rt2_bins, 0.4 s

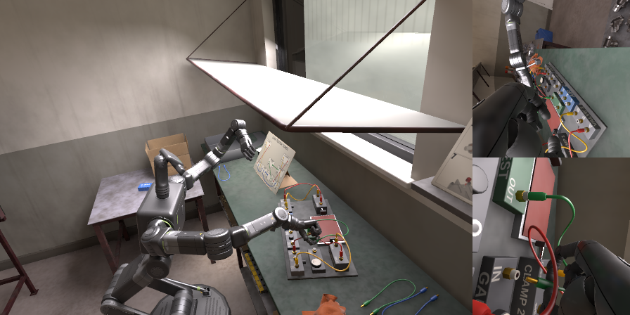R 755 -181 100, 54 -49 -69, 67 74 0, 1, tips 18 34 107, 24 55 108, 7 46 62, -10 44 55, -22 42 51. L 505 349 281, 52 -11 -85, 20 98 0, 14, tips 17 -27 106, 17 -67 108, 6 -43 74, -10 -40 67, -21 -39 60. Base. Camera 532 -1189 1025, -7 90 -42, 99 2 -13

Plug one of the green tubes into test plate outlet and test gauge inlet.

0 128 126 128 128 128 128 254 128 128 128 128 128 128 128 128 128 128 128 128 128 128 128 128 126 128 128 128 128 218 128 128 128 128 128 128 128 128 128 128 128 128 128 128 128 128 128 128
